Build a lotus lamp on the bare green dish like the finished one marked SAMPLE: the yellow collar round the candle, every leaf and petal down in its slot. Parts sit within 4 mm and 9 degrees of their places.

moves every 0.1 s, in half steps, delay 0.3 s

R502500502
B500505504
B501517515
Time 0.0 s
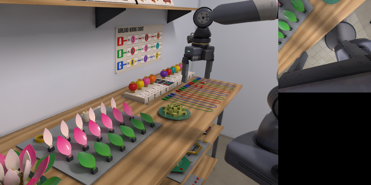C520 R560560467500600501584500554110e638480444

B501533529
R495500497 B501546541
B501552547
B501552547
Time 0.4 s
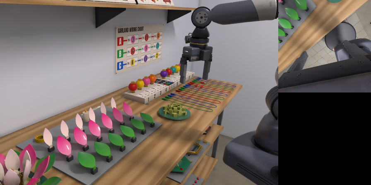C520 R553560460499600500582500557110e631480440

B501546542
B501535532
B501520518
B502510509
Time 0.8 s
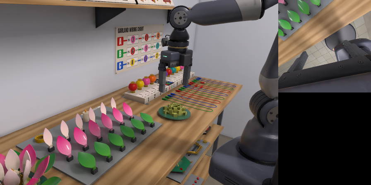C520 R530560434500600501573500568110e612480426

B504515514
B508530527
B511544539
B512551546
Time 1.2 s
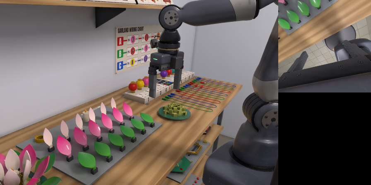C520 R524560426499600500570500572110e606480421

B512552547
B511546543
B509535533
R505498503 B506521520
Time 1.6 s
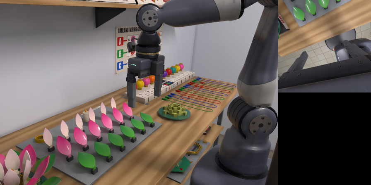C520 R504560402500600501560500580110e586480407

hold
hold
hold
hold
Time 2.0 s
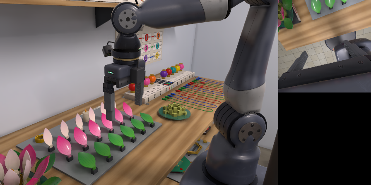C520 R496560389500600501555500584110e578480400

hold
hold
hold
R498492511
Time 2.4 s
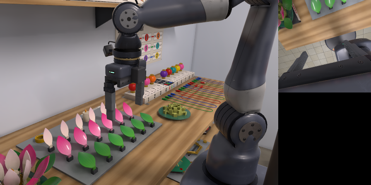C520 R496560389499600501555500584110e578480400

R490486522
R477490547
R466500574
R454512597500500502500
R450524608503498504500
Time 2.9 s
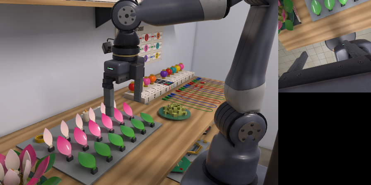C520 R494558394499600500555500584110e576480400

R448530610
R446532610503500504460
R446536610503500504460
R448538610503498504460
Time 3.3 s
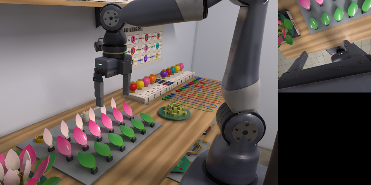C520 R483563416498600501554500584110e564481402

R448540608503498504460
R448542608503500504460
R448542608503500506468
R449542606
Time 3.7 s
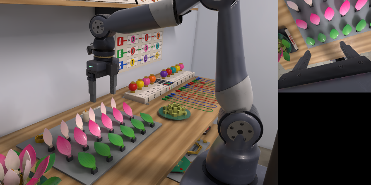C520 R472571440497600502553500585080e549485411

R449546606503498504500
R448550608505498503500
R449550606
R449552602503500504500
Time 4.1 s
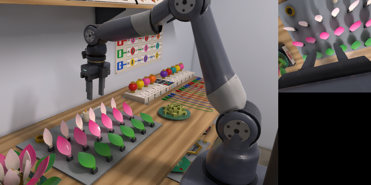C520 R460580463495600503553501585048e534495424

R450554599503500506500
R455556592
R464554574503498504500
R472548556
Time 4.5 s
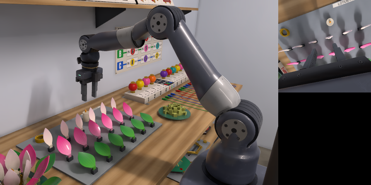C520 R449592486493600504553500585048e521510438

R484536532
R494526513
R498512502
hold
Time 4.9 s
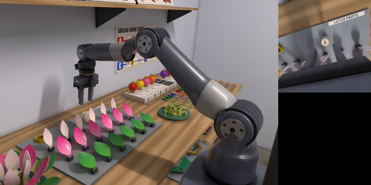C520 R443602498492600505552500585048e514525447

hold
R502498500
hold
hold
hold
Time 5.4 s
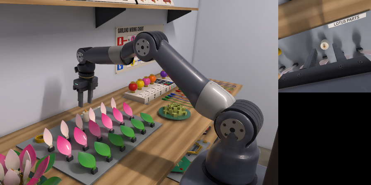C520 R442604499491599505552500585048e514526447

R504496499
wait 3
R502508498
R502518498
R500534498500502500500
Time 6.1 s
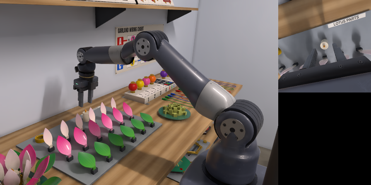C520 R443604499491599505552500585048e514525447

R500546498
R502550498
R502544500
R502532500
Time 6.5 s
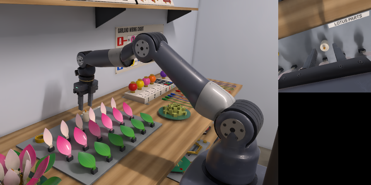C520 R442611499492600505553500585048e513528448

R502520500500500500477
R502506500
hold
hold
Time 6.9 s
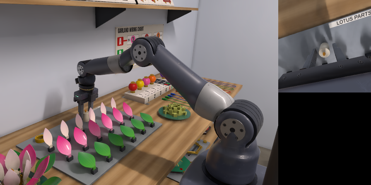C520 R442619498492600505553500585047e512531449

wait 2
R502496500
R502484500
R502466500
R502436500
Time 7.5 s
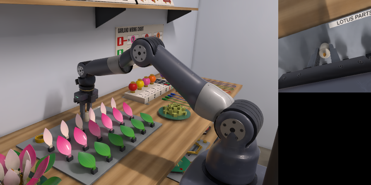C520 R442619498492599505553500585029e512531449

R511412502500502500500
R536398509500510500500
R565398518500516500500
R590414525500522500500
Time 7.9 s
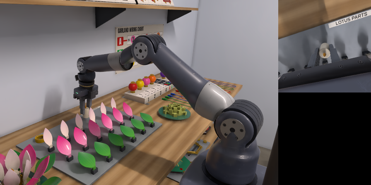C520 R443609498491599506553500585029e514526447

R610438531500526498500
R621458533500528498500
R625472535498528500500
R627484536498528500500
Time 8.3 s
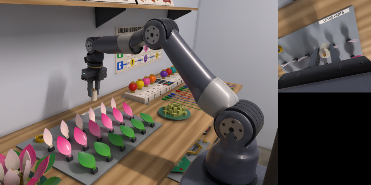C520 R458590503492599507564500577029e527510445

R629492536500528498500
R629498536500528498500
R629504536500528500500
R627510534500528500500
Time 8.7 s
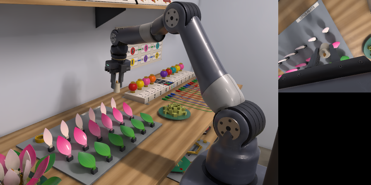C520 R485585511493599508578501562029e542500445

R627516534500528500500
R627520534500528498500
R625526535500526498500
R621532533502526500500
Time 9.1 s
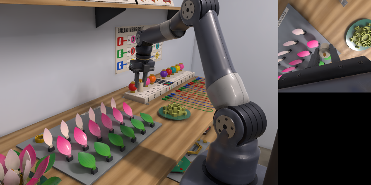C520 R513586519495599509590501544029e555495446

R614536531502524500500
R592540525500516498500
R569540519500508498500
R541534510
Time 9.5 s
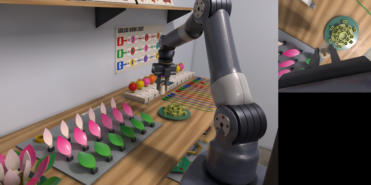C520 R539593526496599510597501525029e564496450

R517524503
R502512500
R500504498
R500500498
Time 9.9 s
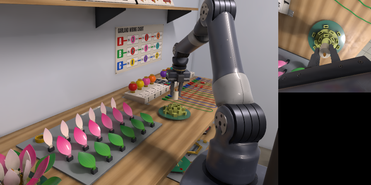C520 R552601530498600510598501520029e567498454

hold
hold
hold
hold
hold
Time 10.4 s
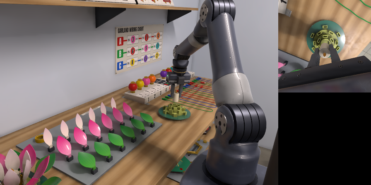C520 R552602530498600510598500520029e567498454

hold
R500504500
R500512500502502502500
R500520500
R502522500502500500500
R502518502
R500512500502500500500
hold
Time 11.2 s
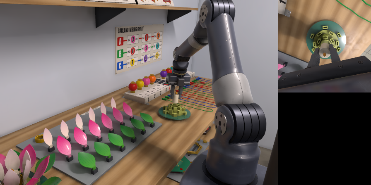C520 R552605530497599511598501519029e567500456

hold
hold
R502502500
R502506500
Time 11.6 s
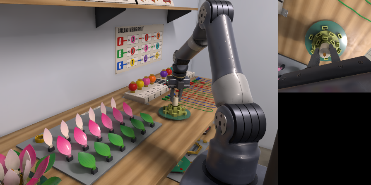C520 R552608531498599512598500519029e567500456

R502508500502500500500
R502508498
R502508498
R500508500
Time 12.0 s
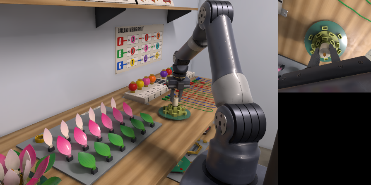C520 R552609531498599512598500519029e567500457

R500508500
R500506498
R502506498
R502508500
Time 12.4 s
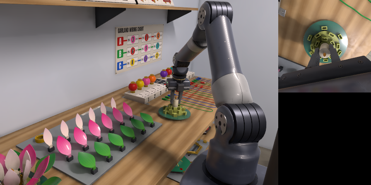C520 R552611531498599512598500519029e567501458

R500506500
hold
hold
R500502498500500500513
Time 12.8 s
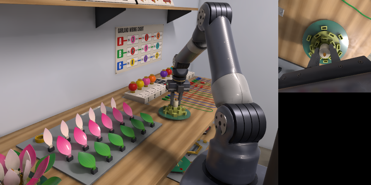C520 R553612531498599512598500519029e567502458

hold
hold
hold
R500490500
R500478500
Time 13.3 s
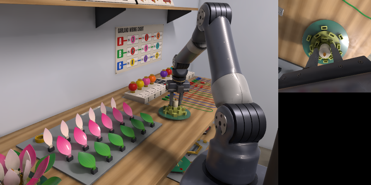C520 R552613531498599512598500519042e566502459

R497456496
R488432492
R463426479500496500500
R429440459500492500500
